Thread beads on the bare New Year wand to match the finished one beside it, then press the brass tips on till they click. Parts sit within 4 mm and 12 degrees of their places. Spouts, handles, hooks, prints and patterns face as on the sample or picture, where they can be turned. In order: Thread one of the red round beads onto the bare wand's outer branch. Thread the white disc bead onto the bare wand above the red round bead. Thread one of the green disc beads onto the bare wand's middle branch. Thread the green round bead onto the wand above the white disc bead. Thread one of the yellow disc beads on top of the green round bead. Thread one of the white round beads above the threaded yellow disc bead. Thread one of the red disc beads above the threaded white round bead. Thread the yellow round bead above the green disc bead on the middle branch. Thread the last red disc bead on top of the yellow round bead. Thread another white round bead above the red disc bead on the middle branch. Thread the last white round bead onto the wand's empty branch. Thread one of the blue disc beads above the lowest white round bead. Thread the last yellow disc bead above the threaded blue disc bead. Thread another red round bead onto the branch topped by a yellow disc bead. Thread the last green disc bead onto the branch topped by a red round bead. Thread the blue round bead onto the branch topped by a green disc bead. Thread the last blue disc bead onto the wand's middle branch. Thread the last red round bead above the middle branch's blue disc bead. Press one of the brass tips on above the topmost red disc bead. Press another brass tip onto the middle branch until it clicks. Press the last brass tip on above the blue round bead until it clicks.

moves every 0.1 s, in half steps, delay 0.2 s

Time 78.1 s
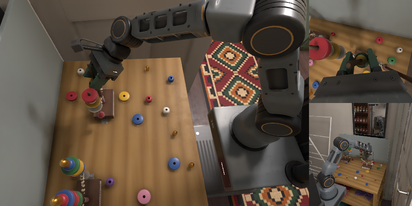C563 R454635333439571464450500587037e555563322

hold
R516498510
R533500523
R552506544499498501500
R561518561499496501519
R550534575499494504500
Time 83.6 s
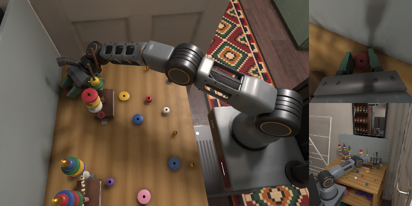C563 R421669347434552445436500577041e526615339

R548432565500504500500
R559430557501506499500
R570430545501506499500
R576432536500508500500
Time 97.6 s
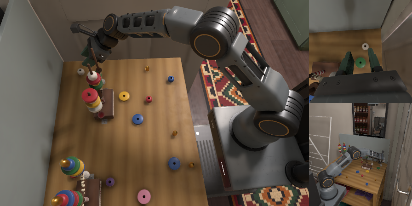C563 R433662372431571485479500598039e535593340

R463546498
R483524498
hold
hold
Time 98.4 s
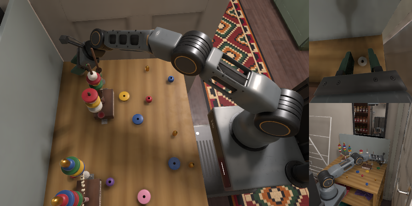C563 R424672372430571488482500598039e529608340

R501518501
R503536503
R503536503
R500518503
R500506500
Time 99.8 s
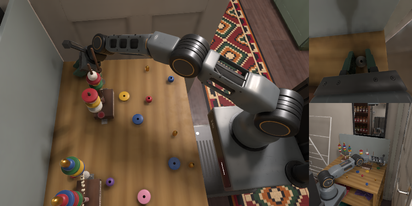C563 R424678372430571488482500598025e528611341

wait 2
R503480500
R508456500
R520428500500498500500
R535412498499496499500
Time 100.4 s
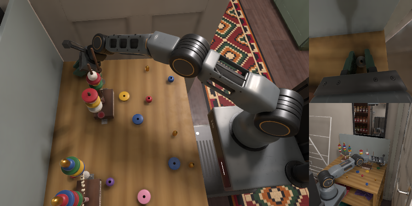C563 R424675372430571488482500598024e529607341

R547402497499494499500
R551402496500492500500
R554402496500492500500
R554404493500492500500
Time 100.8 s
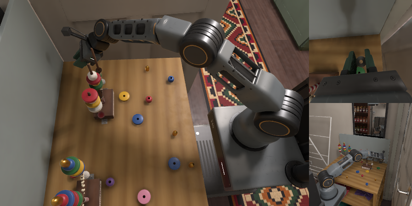C563 R432657372431571486480500598024e537590339

R555406492499492499500
R556406490500492497500
R556408482500492497500
R556408473500492500500
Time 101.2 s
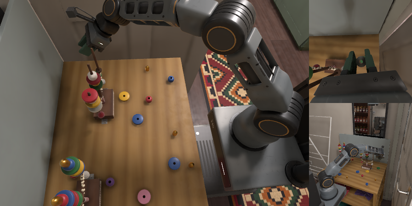C563 R443637370431570482474500597024e547575336

R551420455500490500500
R545430441500490500500
R533450440
R519472454499496499500
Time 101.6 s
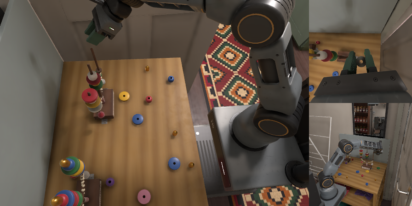C563 R454619363433571478468500595024e559563328

R506488473
hold
hold
hold
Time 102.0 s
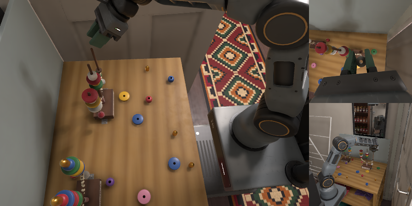C563 R457613355434571476466500594024e562560325

hold
R481500493
R466500487
R466506487
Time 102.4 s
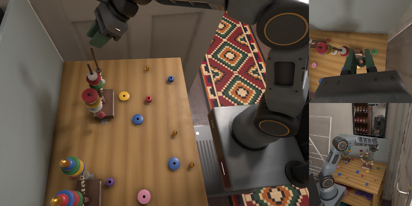C563 R456613355434571476466500594024e562561325

R480510492
R491514497
R496520499
R500528500
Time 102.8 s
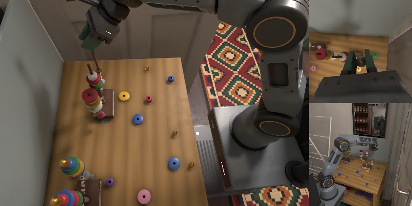C563 R451615353434571476466500594024e558563325

R501538499
R500550500
R500560500
R500566500
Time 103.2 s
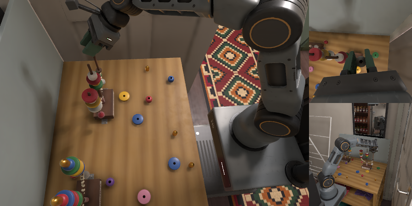C563 R451623352434571476466500594024e556564326

R500566500
R500564500
R500562500
R500546500
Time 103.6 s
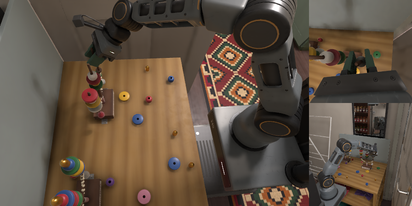C563 R451637353434571476466500594024e553567328

R500526500500500500512
hold
hold
hold
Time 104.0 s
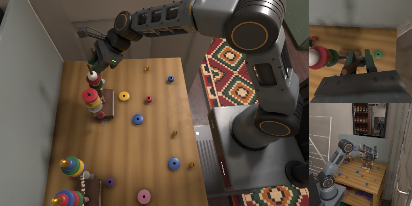C563 R451643353434571476466500594030e551569329

hold
R500500500
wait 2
R520498505
R543498510
R568502510500498500500
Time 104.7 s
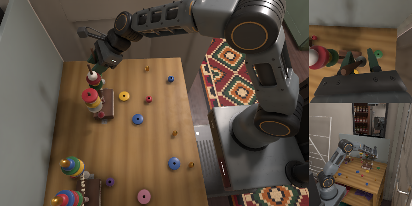C563 R451643353434571476466500594036e552568329

R581512499500496500520
R584526473500494500500
R578542444500492500500
R565554423500490500500
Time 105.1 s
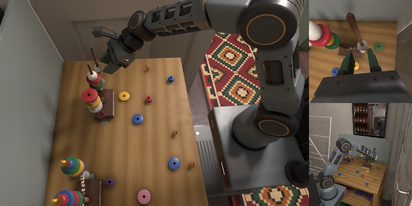C563 R466645353434571475465500594037e560562327

R553558415500488500500
R545560413500488500500
R540562411500488500500
R538566414501488499500
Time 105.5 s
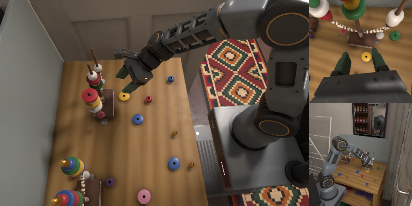C563 R479656337435570470458500591056e563560323

R535568423500490497500
R524560446499494499500
R513548469500496500500
R505528489
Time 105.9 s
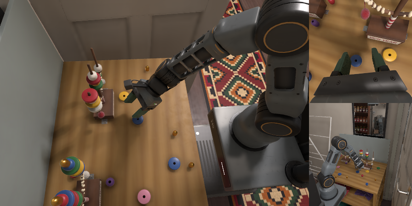C563 R486669320439571466451500587056e557562320

hold
hold
hold
hold
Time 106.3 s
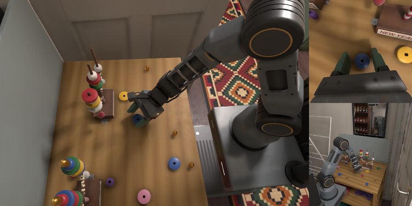C563 R487674318439571465450500587056e555564321

R500512500
R500524503
R500524503
R500514500
hold
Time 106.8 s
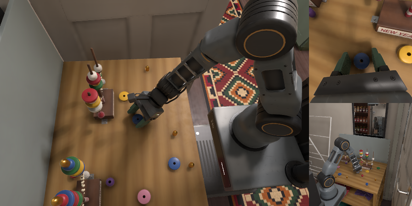C563 R487678318439571465450500587056e552566322

hold
hold
R500502500500500500460
R500502500500500500460
R500502500499500499460
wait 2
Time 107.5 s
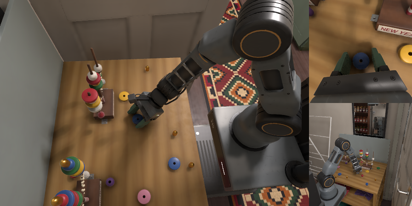C563 R487678318439571465450500587056e552566322

R500502497500500500460
R501502496500500500460
R500502497500500500490
R501502499499500499490
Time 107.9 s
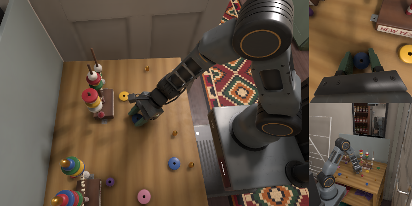C563 R487678318438571466451499587042e552566322

R501502499499498499490
hold
R499502499500500500500
hold
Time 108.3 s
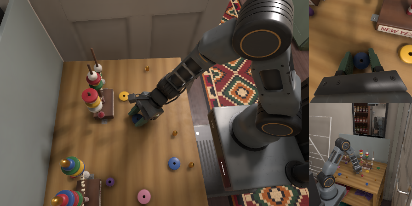C563 R487678318439571465450500587042e552566322

hold
hold
R499484501
R496460507500502500500
R485430522500506500500
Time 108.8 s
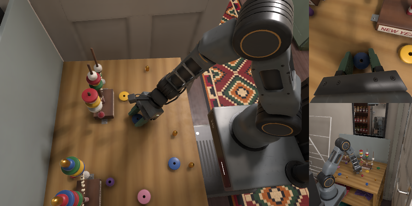C563 R487678318439571465450500587042e552566322

R475414537500510500500
R467408549500512500500
R464408552500514500500
R463410553500516500500
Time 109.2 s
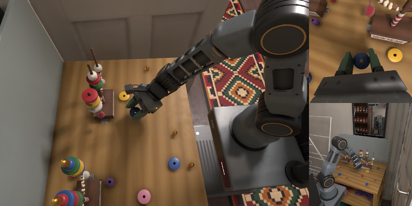C563 R484663323437571468455500589042e563559319

R462410555500516500500
R459410558500516500500
R459414558500516500500
R459414558499516501500
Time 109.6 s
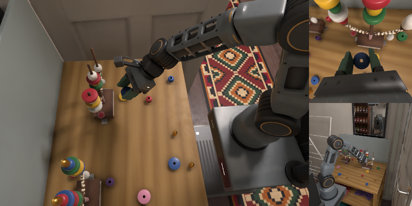C563 R476644335434571475464500593042e569556318

R459414555499516501500
R456414555500516500500
R455420551500514500500
R463438539500512500500
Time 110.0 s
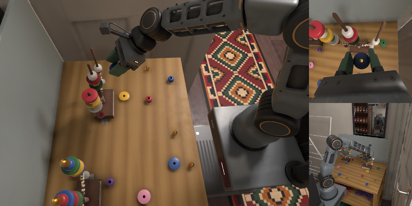C563 R467626347431571482475500597042e570556319

R472454529500510500500
R486476514
R494492506
hold
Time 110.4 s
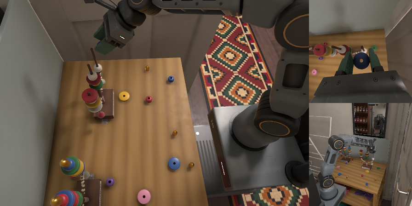C563 R461614355431571488483500599042e567557321

hold
hold
R480500495
R462500491
R456502491
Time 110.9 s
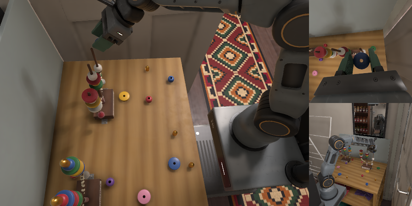C563 R460614355430571488483500599042e566558321

R466502492
R480504498
R490510499
R496514499
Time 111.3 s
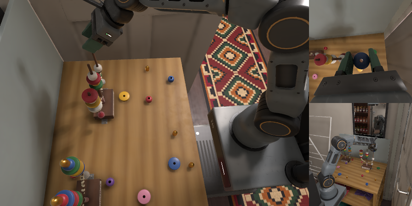C563 R452614353431571488483500599042e561561323

R499520499
R500528500
R501538501
R500558500
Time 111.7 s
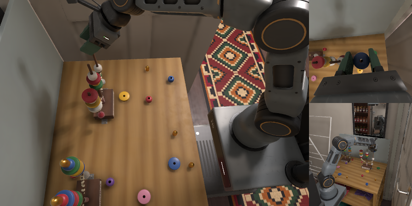C563 R451617353430571488483500599042e560561323

R500566500
R500572500
R500568500
R500548500
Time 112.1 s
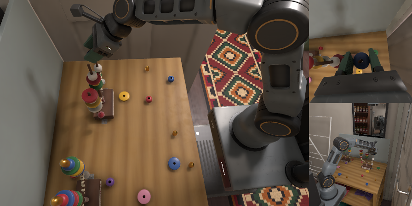C563 R451629353430571488483500599042e557563324

R500526500500500500511
R500510500
hold
hold
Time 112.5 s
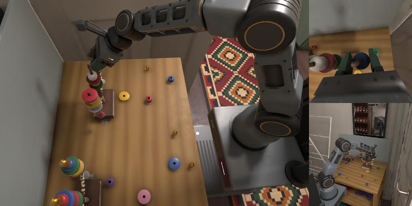C563 R451638353430571488483500599042e554565326

hold
hold
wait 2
R518498504
R541498506
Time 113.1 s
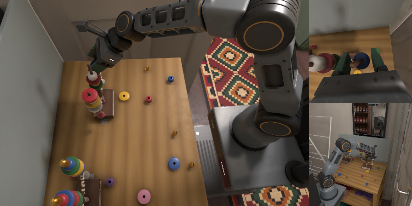C563 R451638353430571488483500599053e554565326

R565506507
R578522505500502500503
R571548493500504500500
R555572480500506500500
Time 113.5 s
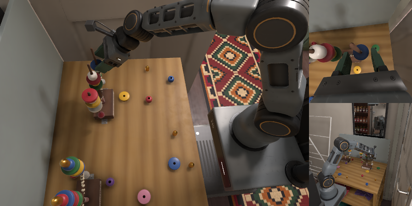C563 R461639354430571488483500599053e562561324

R532592470500508500500
R516596466500508500500
R508598466500506500500
R504592470500506500500
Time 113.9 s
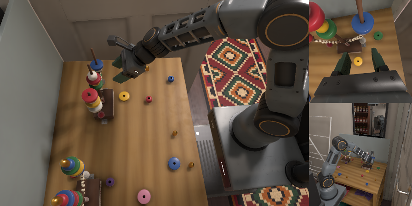C563 R471655350429570492488500599056e559562325

R502576480
R501554490
R501526499
R500508500
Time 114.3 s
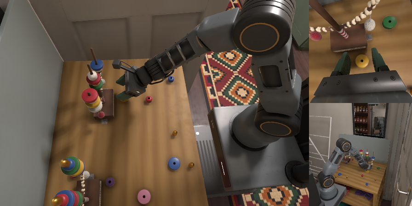C563 R472672344429570494491500600056e551568327

hold
hold
hold
R500512500
R501522501
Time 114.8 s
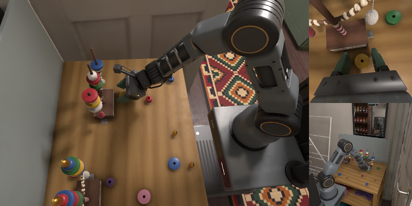C563 R472674344429570494491500600056e550569327

R501522501
R500512500
R500506500
hold
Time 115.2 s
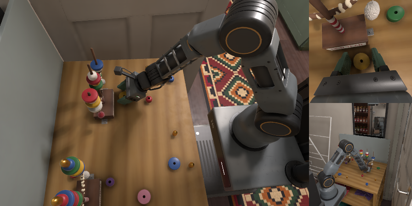C563 R472678344429570494491500600056e548571328

hold
R500502500500500500460
R500502500500500500460
R500502500499500499460
hold
R500502500500500500460
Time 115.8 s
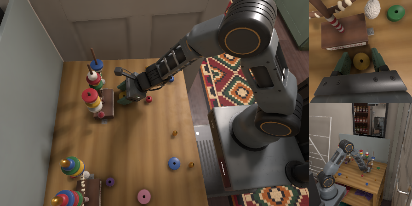C563 R472678344429570494491500600056e548571328

R500502497500500500460
R500502497500500500490
R500502497500500500490
R500502497500500500490
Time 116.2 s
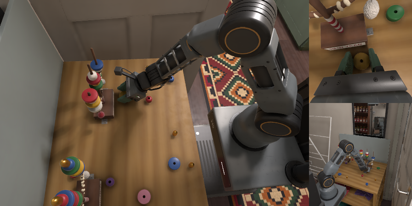C563 R472678345429571494491500600042e548571328

hold
hold
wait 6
R500482500
R499458501
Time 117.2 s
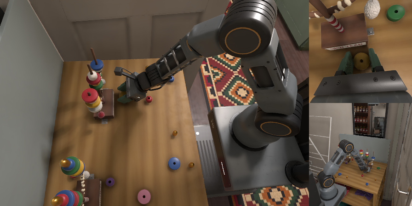C563 R472678344429570494491500600042e548571328

R496424507
R495404514
R493396519
R492396517
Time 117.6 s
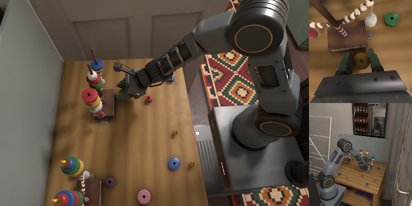C563 R472667345429570494491500600042e556564325

R488398519
R485396519
R479398519
R475396518
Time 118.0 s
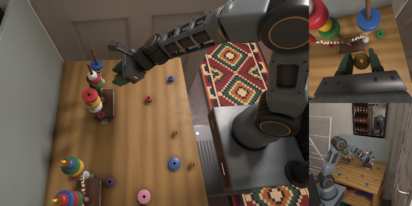C563 R470645349429570494491500600042e566558321

R469396518
R466400515
R469422512
R476446508
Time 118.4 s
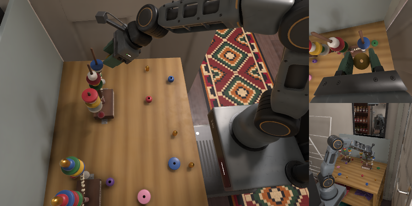C563 R464624353429570494491500600042e569556319

R486474503
hold
R500500500
hold
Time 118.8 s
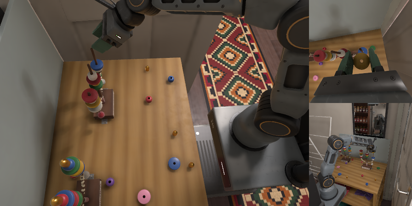C563 R460614354429570494491500600042e568557320

hold
R480500498
R460500495
R456502494
R467502494
